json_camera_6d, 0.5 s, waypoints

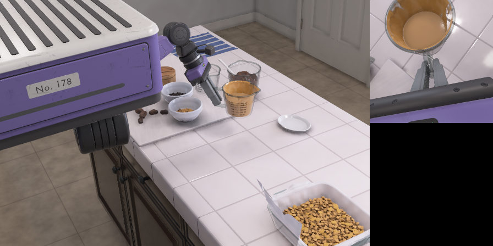R 106 -76 1774, 51 79 35, -24 52 -82, 11. Camera 996, -7 -85 -51
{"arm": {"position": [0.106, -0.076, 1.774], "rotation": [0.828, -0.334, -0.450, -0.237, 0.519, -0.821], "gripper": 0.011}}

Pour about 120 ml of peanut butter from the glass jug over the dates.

{"arm": {"position": [0.148, -0.034, 1.681], "rotation": [0.781, -0.188, -0.596, -0.453, 0.487, -0.747], "gripper": 0.000}}
